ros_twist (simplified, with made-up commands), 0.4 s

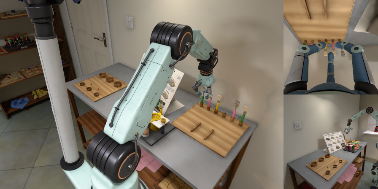R 636 60 1030, 26 2 -96, 51 84 16, 31, tips 0 -24 147, 21 12 146, -20 12 147. Base. Camera -191 -312 1596, 57 61 -55, 72 -70 -2

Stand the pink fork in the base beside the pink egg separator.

twist: {linear: {x: 0.167, y: -0.170, z: -0.024}, angular: {x: -0.05, y: -0.08, z: 0.03}}
gripper: {position: 0.031}
thumb: {thumb_x: 0.000, thumb_y: 0.000, thumb_z: 0.000}
index: {index_x: 0.000, index_y: 0.000, index_z: 0.000}
middle: {middle_x: 0.000, middle_y: 0.000, middle_z: 0.000}
cmd_vel: {linear: {x: 0.000, y: 0.000}, angular: {z: 0.000}}
